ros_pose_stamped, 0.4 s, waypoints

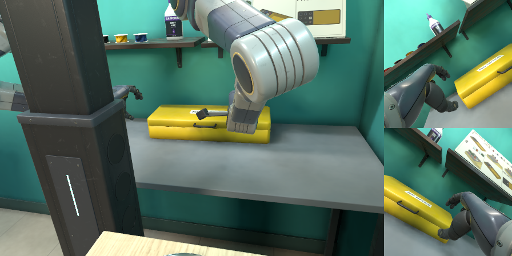R 301 -260 161, 69 12 -72, 71 6 70, 65, tips 15 7 124, 24 87 125, 7 87 126, -10 41 66, -21 39 59. L 298 94 172, 66 -16 -73, -73 9 -68, 66, tips 14 -6 124, 23 -88 126, 7 -88 125, -10 -40 66, -21 -39 59. Base. Camera -551 -370 480, 88 27 -39, 26 -96 -6
right_pose: {position: {x: 0.3005, y: -0.2598, z: 0.1606}, orientation: {x: 0.620, y: 0.688, z: 0.297, w: 0.233}}
right_gripper: {position: 0.0652}
right_thumb: {thumb_x: 0.0149, thumb_y: 0.0069, thumb_z: 0.1244}
right_index: {index_x: 0.0240, index_y: 0.0871, index_z: 0.1255}
right_middle: {middle_x: 0.0065, middle_y: 0.0870, middle_z: 0.1255}
right_ring: {ring_x: -0.0102, ring_y: 0.0406, ring_z: 0.0656}
right_little: {little_x: -0.0213, little_y: 0.0395, little_z: 0.0591}
left_pose: {position: {x: 0.2975, y: 0.0938, z: 0.1725}, orientation: {x: -0.606, y: 0.706, z: -0.296, w: 0.216}}
left_gripper: {position: 0.0665}
left_thumb: {thumb_x: 0.0145, thumb_y: -0.0061, thumb_z: 0.1242}
left_index: {index_x: 0.0234, index_y: -0.0876, index_z: 0.1258}
left_middle: {middle_x: 0.0066, middle_y: -0.0877, middle_z: 0.1254}
left_ring: {ring_x: -0.0097, ring_y: -0.0399, ring_z: 0.0656}
left_little: {little_x: -0.0213, little_y: -0.0391, little_z: 0.0594}
base: {forward: 0.0000, left: 0.0000, turn_left: 0.000}

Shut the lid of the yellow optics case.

right_pose: {position: {x: 0.2939, y: -0.2804, z: 0.1671}, orientation: {x: 0.619, y: 0.694, z: 0.293, w: 0.221}}
right_gripper: {position: 0.0691}
right_thumb: {thumb_x: 0.0149, thumb_y: 0.0048, thumb_z: 0.1244}
right_index: {index_x: 0.0240, index_y: 0.0890, index_z: 0.1254}
right_middle: {middle_x: 0.0065, middle_y: 0.0889, middle_z: 0.1255}
right_ring: {ring_x: -0.0102, ring_y: 0.0406, ring_z: 0.0658}
right_little: {little_x: -0.0210, little_y: 0.0395, little_z: 0.0592}
left_pose: {position: {x: 0.2972, y: 0.0945, z: 0.1726}, orientation: {x: -0.609, y: 0.705, z: -0.293, w: 0.214}}
left_gripper: {position: 0.0699}
left_thumb: {thumb_x: 0.0145, thumb_y: -0.0050, thumb_z: 0.1242}
left_index: {index_x: 0.0234, index_y: -0.0896, index_z: 0.1258}
left_middle: {middle_x: 0.0066, middle_y: -0.0897, middle_z: 0.1253}
left_ring: {ring_x: -0.0098, ring_y: -0.0400, ring_z: 0.0646}
left_little: {little_x: -0.0211, little_y: -0.0391, little_z: 0.0595}
base: {forward: 0.0000, left: 0.0001, turn_left: 0.000}
